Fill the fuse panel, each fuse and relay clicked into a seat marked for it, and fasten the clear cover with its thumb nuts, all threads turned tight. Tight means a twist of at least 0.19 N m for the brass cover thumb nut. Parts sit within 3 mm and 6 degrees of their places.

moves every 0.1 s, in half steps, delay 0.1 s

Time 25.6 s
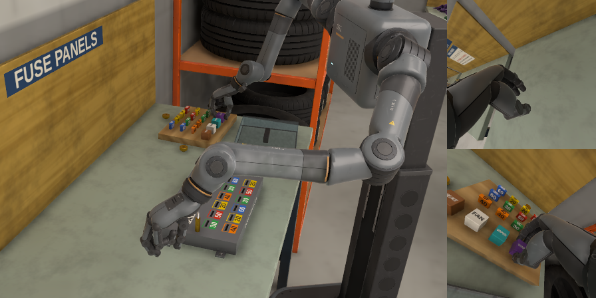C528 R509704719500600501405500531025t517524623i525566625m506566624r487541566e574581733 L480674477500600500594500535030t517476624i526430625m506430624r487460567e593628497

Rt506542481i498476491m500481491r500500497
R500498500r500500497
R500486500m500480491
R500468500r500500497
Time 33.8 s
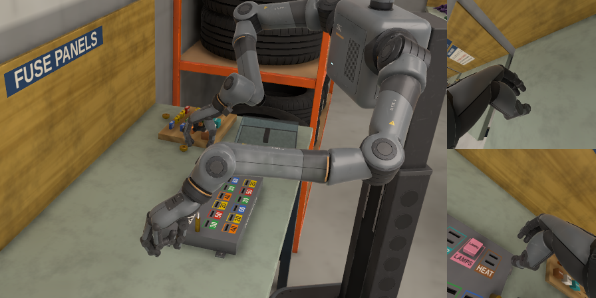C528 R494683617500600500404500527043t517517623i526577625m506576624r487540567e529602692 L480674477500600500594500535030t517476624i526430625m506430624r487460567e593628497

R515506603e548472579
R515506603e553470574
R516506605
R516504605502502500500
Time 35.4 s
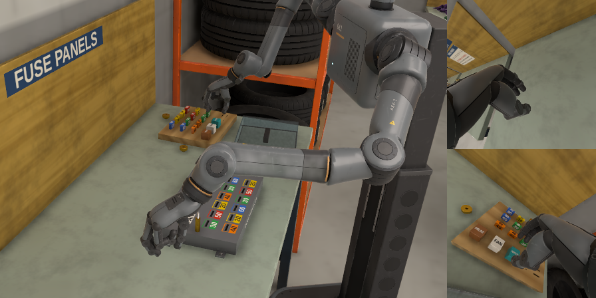C528 R505693704500600500405500530043t517517623i526577625m506576624r487540567e576576733 L480674477500600500594500535030t517476624i526430625m506430624r487460567e593628497

R499524506500502500500e483512497
R500512500
hold
hold
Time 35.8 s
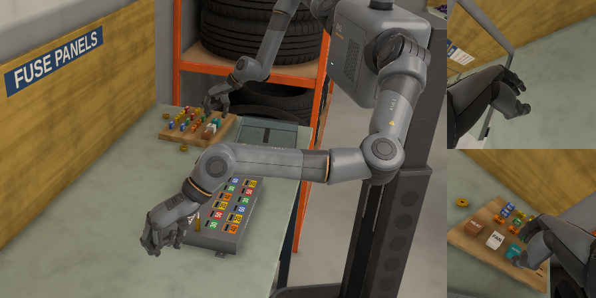C528 R505697706500600500405500531043t517517623i526577625m506576624r487540567e573579732 L480674477500600500594500535030t517476624i526430625m506430624r487460567e593628497

hold
hold
R500510500
R500520500502500500500
R500526500
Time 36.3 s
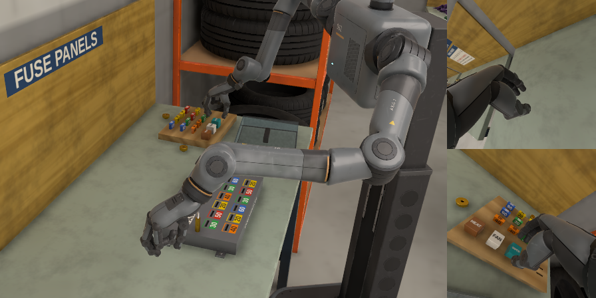C528 R505697706500600500405500531043t517517623i526577625m506576624r487540567e572580732 L480674477500600500594500535030t517476624i526430625m506430624r487460567e593628497

R500528502t500503500i500496499m500498500
R502522500t500505500i499494499m500496500
R502514500m500496500
Rt500504500i500496500m500496500
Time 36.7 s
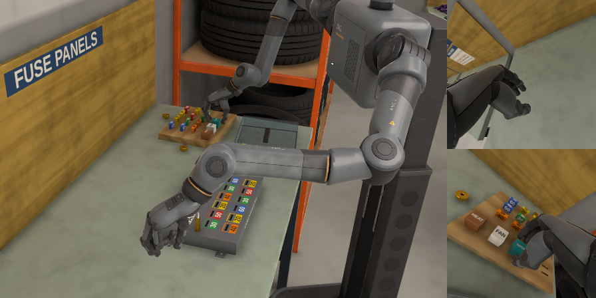C528 R505704706500600501405500531038t517519624i526573624m506575624r487540567e570583732 L480674477500600500594500535030t517476624i526430625m506430624r487460567e593628497

R500502500t500504500i500497500m500496500
Rt500504500i500497500m500496500
Rt500504500i500497500m500496500
Rt500504500i500497500m500496500
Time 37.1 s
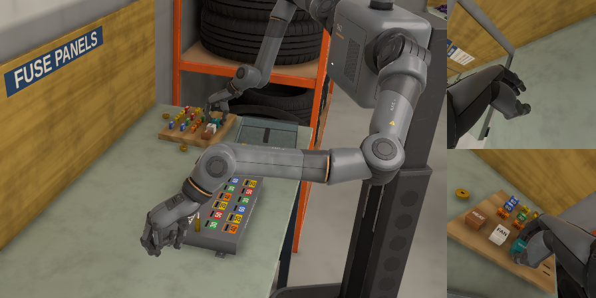C528 R505705706500600501405500531029t517524624i526569624m506570624r487540567e569584732 L480674477500600500594500535030t517476624i526430625m506430624r487460567e593628497

Rt500506499i500498500m500498500
Rt502523493i499491497m500491496r500500498
Rt504537485i499483495m500484493r500500497
Rt505540481i498480493m500481491
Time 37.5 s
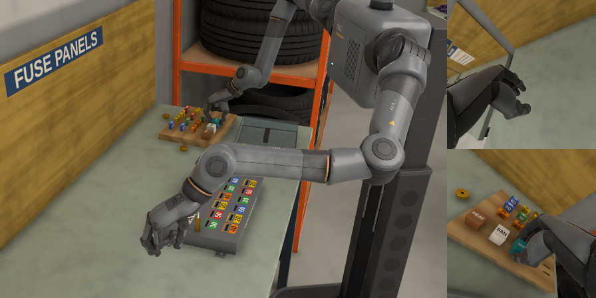C528 R505705706500600500405500531025t517526624i525568624m506568625r487540566e569584732 L480674477500600500594500535030t517476624i526430625m506430624r487460567e593628497

Rt505540481i498479493m500479491r500500497
R500498500r500500497
R500486500t506539482
R500468500r500500497
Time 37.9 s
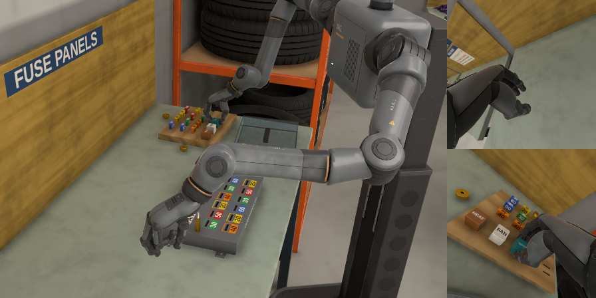C528 R505705706500600500405500531023t516528623i525568624m506568624r487540563e569584732 L480674477500600500594500535030t517476624i526430625m506430624r487460567e593628497

R500442498
R500422490
R496418466500498500500r500501497
R494430440
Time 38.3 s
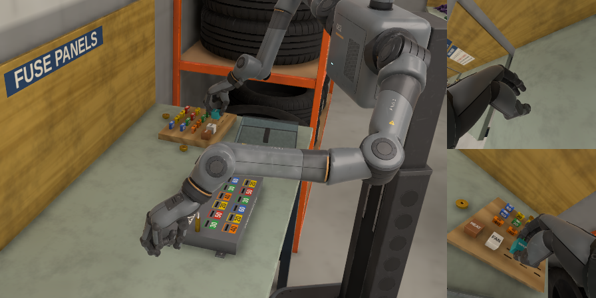C528 R505693705500600500405500531023t516528623i525568624m506568624r487540560e575577733 L480674477500600500594500535030t517476624i526430625m506430624r487460567e593628497

R490456417
R486480403
R485492397500498500500r500501499
R485496397e432532481
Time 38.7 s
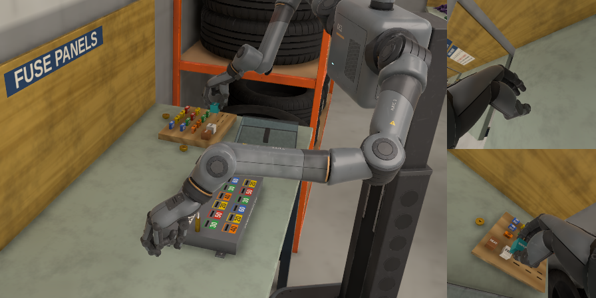C528 R504682688500600500405500530023t516528623i525568624m506568624r487541557e573576732 L480674477500600500594500535030t517476624i526430625m506430624r487460567e593628497

R487494397
R486492395
R488494394500498500500
R487494397
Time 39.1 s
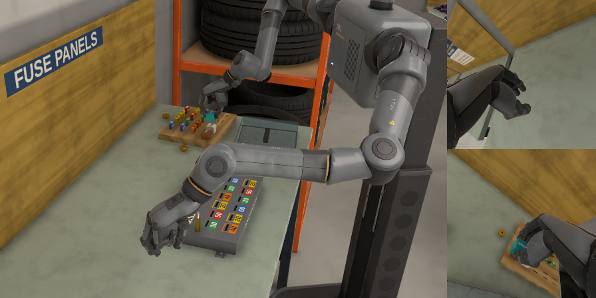C528 R501681665500600500404500530023t516528623i525568624m506568624r486542556e558584726 L480674477500600500594500535030t517476624i526430625m506430624r487460567e593628497

R485494397e428532447
R487494399e428530437
R487494397500498500500e433532430
R486494395e441534429
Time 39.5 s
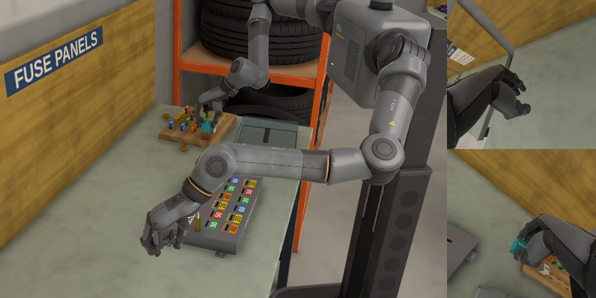C528 R498680642500600501404500529023t516528623i525568624m506568624r486542556e542592714 L480674477500600500594500535030t517476624i526430625m506430624r487460567e593628497

R487494397e446530424
R487492397e452526419
R487494397498498500500e457520416
R488494396e465520415
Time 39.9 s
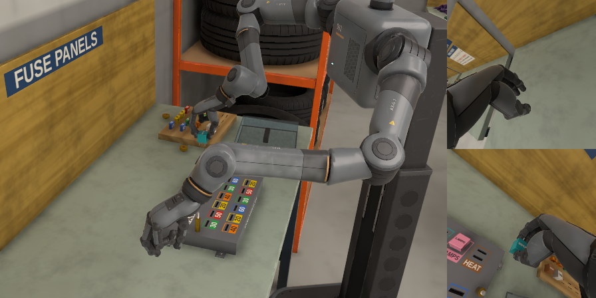C528 R495679619500600501404500528023t516528623i525568624m506568624r486542556e530599697 L480674477500600500594500535030t517476624i526430625m506430624r487460567e593628497

R488492396e470518410
R487492399e476512409
R487498399e484514407
R487504401498498502500e492518408
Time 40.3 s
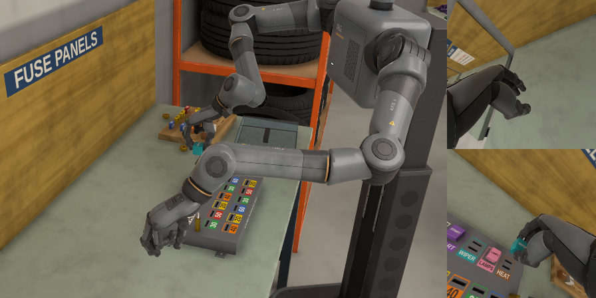C528 R493677596500600500404500527023t516528623i525568624m506568624r486542556e524602677 L480674477500600500594500535030t517476624i526430625m506430624r487460567e593628497

R490532418e502526418
R492560442e509534436
R495570472498498500500
R499564494
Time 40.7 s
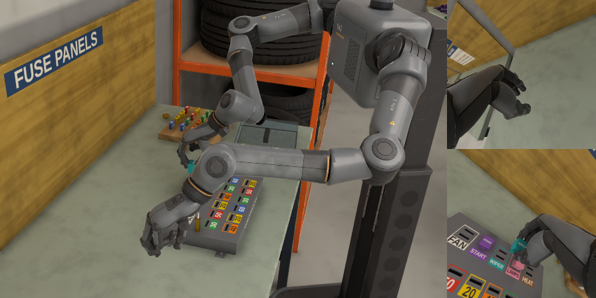C528 R491684578500600500404500527023t516528623i525568624m506568624r486542556e524608658 L480674477500600500594500535030t517476624i526430625m506430624r487460567e593628497

R501546504
R501526504
R500514502
hold
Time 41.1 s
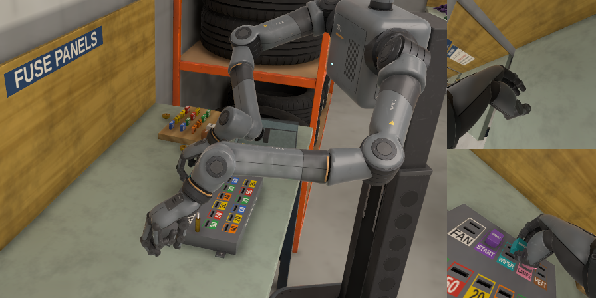C528 R491694577500600499403500526023t516528623i525568624m506568624r486542556e526614655 L480674477500600500594500535030t517476624i526430625m506430624r487460567e593628497

hold
hold
hold
R500510500500500502500
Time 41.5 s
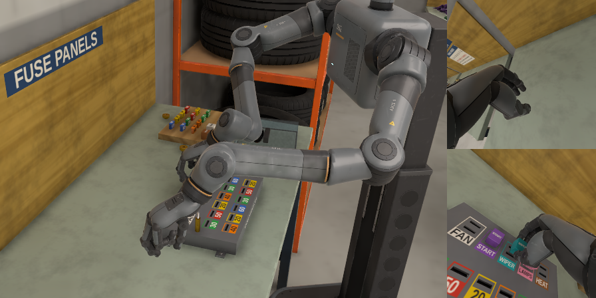C528 R491695577500600499403500526023t516528623i525568624m506568624r486542556e526614655 L480674477500600500594500535030t517476624i526430625m506430624r487460567e593628497

R502520498501502504500t507539482i498478492m500478490r500501500
R504526497
R502526500500500502500
R502530502e504506489
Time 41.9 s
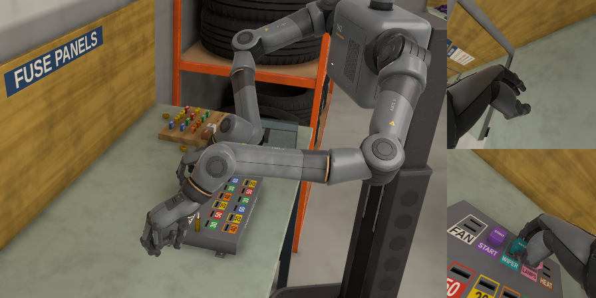C528 R491699576498600499404498527023t517528623i525567624m506568624r486543556e527616654 L480674477500600500594500535030t517476624i526430625m506430624r487460567e593628497

R500534500e506508487
R500536500
R500534500t506540481i498479493m500480491
R500534500
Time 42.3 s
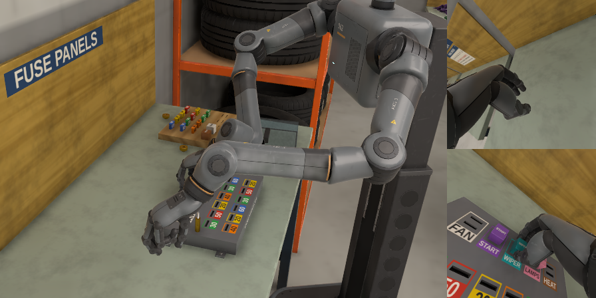C528 R491701576496600499404497527023t516528623i525567624m506568624r486543556e528617652 L481674477500600500594500535030t517476624i526430625m506430624r487460567e592627497

R500532500
R500518502
R500506502
R500504500502500498500
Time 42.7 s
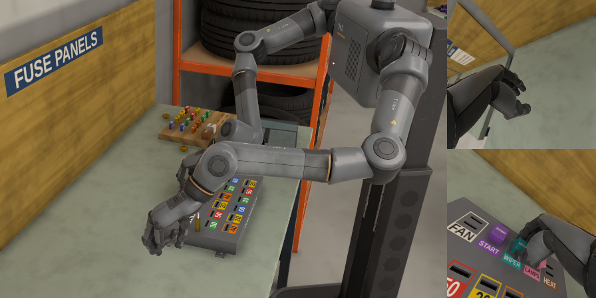C528 R491701576497600499404497527023t516528623i525568624m506568624r486543556e528617653 L481674477500600500594500535030t517476624i526430625m506430624r487460567e593628497

hold
hold
hold
R500504500t504531488i499484495m500484494
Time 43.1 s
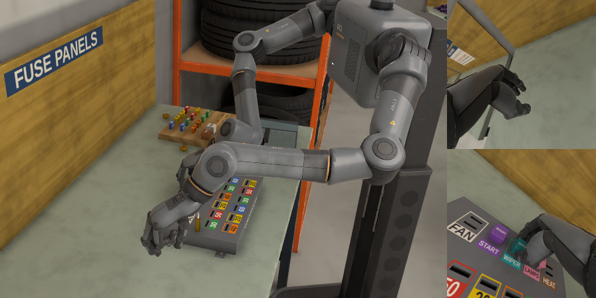C528 R491701576497600500404498527023t516528623i525568624m506568624r486543556e528617653 L481674477500600500594500535030t517476624i526430625m506430624r487460567e593628497

R500502500t501511498i500495499m500494499
Rt500499500i500501500m500501500
R502500500t500499500i500501500
R502500500t500499500i500502500m500502500
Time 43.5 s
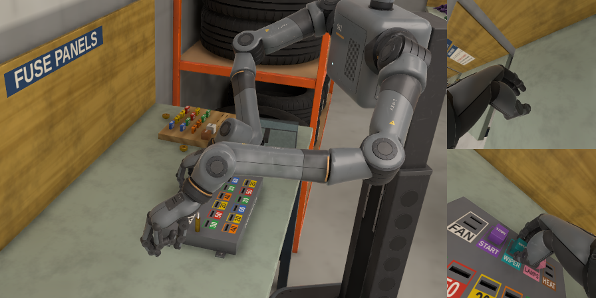C528 R491701576498600500404498527027t516526623i526569624m506569624r486543556e528617653 L480674477500600500594500535030t517476624i526430625m506430624r487460567e593628497

R500496500t500498500i500502500m500502500
R500478500t500494500i501505500m500505500r500499502
R500456502t501490500i501508500m500508500r500499505
R502428512t501493500i501505500m500506500r500499505e482462527
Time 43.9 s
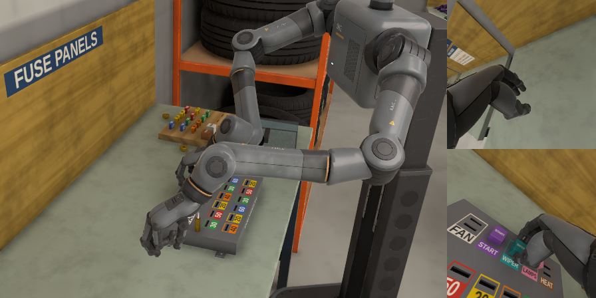C528 R491698576498600500404498527034t516522623i526573624m506573624r486543557e527616654 L480674477500600500594500535030t517476624i526430625m506430624r487460567e593628497

R503414530i500502500m500502500r500499505e479450544
R506430562m500499500r500499505e485458569
R510460592r500499504e495470590
R510486608502502498500r500499503e505478599
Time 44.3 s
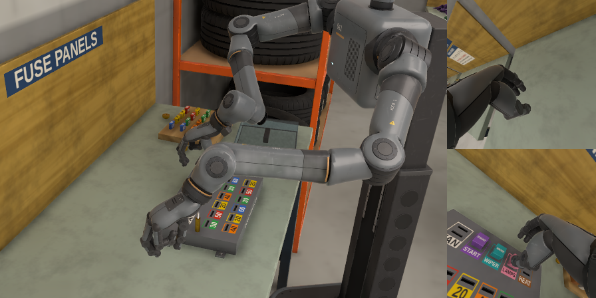C528 R492682586497600499404498527043t517517623i526577625m506577624r487541564e524607664 L480674476500600500594500535030t517476624i526430625m506430624r487460567e593627497

R511502612r500499502e514482597
R513508609e522480596
R513508609e530480594
R513506609500502500500e536474591
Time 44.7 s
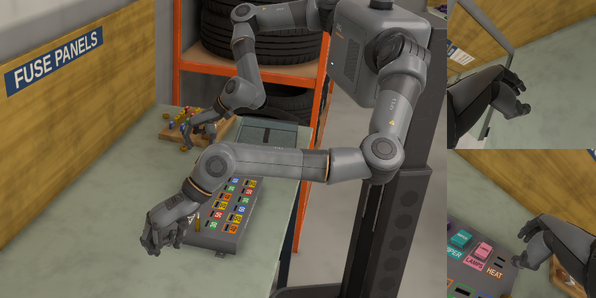C528 R494682610498600500404498527043t517517623i526577625m506576624r487540567e526602686 L480674477500600500594500535030t517476624i526430625m506430624r487460567e592627497

R513508609
R511506610
R511508610502502498500
R511506610e559462571
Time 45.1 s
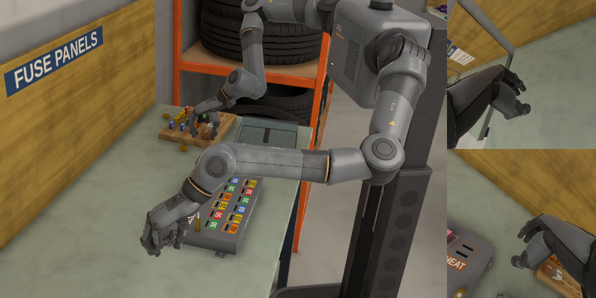C528 R496684635498600500404498528043t517517623i526577625m506576624r487540567e536597706 L480674477500600500594500535030t517476624i526430625m506430624r487460567e593628497

R512506607
R512506607
R513508609500502498500
R511506610
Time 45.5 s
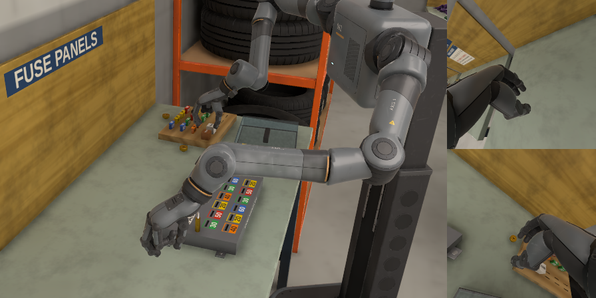C528 R498685659499600500404499529043t517517623i526577625m506576624r487540567e550589721 L480674477500600500594500535030t517476624i526430625m506430624r487460567e593627497

R511508610
R510514606
R511522600500502500500
R507534578
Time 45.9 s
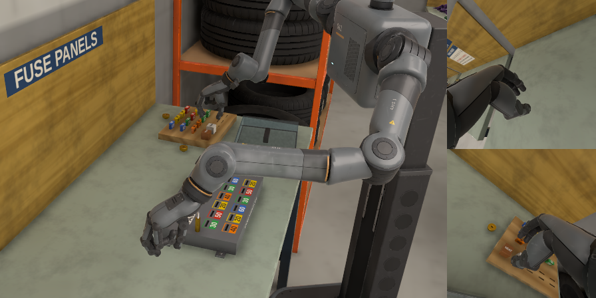C528 R500688683499600500405500530043t517517623i526577625m506576624r487540567e565582730 L480674477500600500594500535030t517476624i526430625m506430624r487460567e593627497

R505546552
R502540526e487510496
R501528508e485510494
R498512500
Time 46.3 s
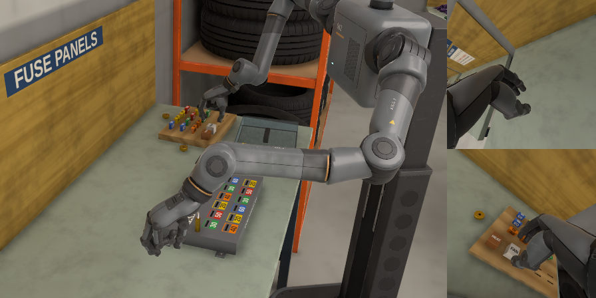C528 R501696693500600500405500530043t517517623i526577625m506576624r487540567e567582731 L480674477500600500594500535030t517476624i526430625m506430624r487460567e593627497

hold
hold
hold
hold
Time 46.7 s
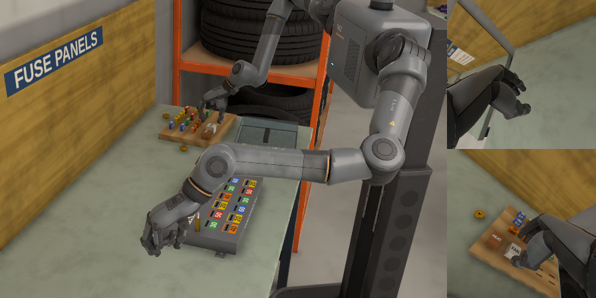C528 R501697692499600500405500530043t517517623i526577625m506576624r487540567e566583730 L480674477500600500594500535030t517476624i526430625m506430624r487460567e593628497

hold
R500510498
R502520500502500498500
R502526500
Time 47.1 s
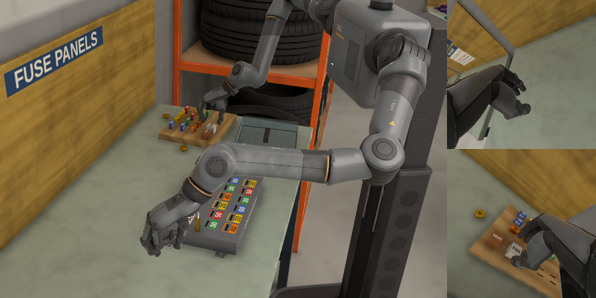C528 R501699692500600500405500530043t517517623i526577625m506576624r487540567e566584730 L480674477500600500594500535030t517476624i526430625m506430624r487460567e593628497

R500528500t500503500i500498500m500498500
R500522500t500505500i500495500m500495500
R502514500
R500506500t500504500i500495500m500495500
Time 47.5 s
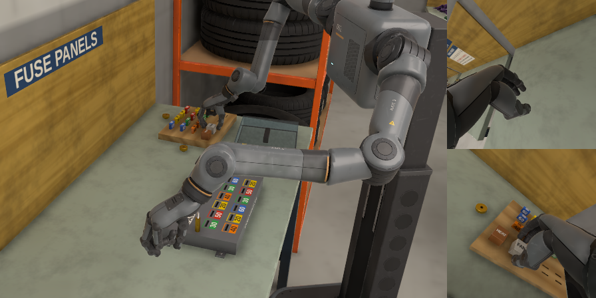C528 R501704692501600500405501530037t517520623i526574625m506573624r487540567e563587729 L480674477500600500594500535030t517476624i526430625m506430624r487460567e593628497

R500502500t500504500i500495500m500495500
Rm500495500
Rt500504500i500496500m500495500
Rt500504500i500495500m500501500
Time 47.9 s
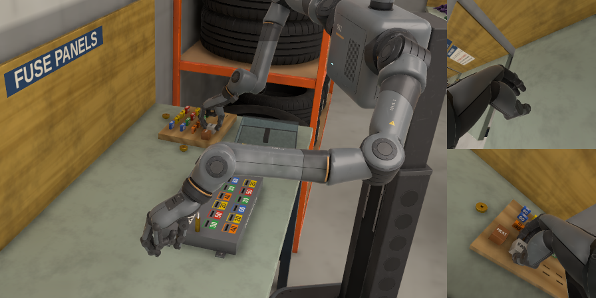C528 R501704692500600501405500530028t517523624i525569625m506568625r487540567e563588729 L480674477500600500594500535030t517476624i526430625m506430624r487460567e593628497

Rt500506499i500497499m500497499
Rt502522494i499490497m500489496r500500498
Rt504536485i499483494m500481492r500500497
Rt505540482i498480493m500480491
